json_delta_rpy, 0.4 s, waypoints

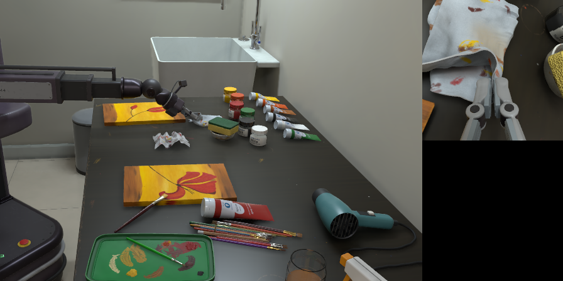R 666 519 35, 60 55 -58, 79 -31 53, 2. Camera 1590 -787 666, -49 77 -41, 83 56 5

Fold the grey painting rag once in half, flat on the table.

{"arm": {"position": {"x": 0.0, "y": 0.6, "z": 4.1}, "rotation": {"roll": 1.1, "pitch": -0.9, "yaw": -0.1}, "grip": 0.01}}
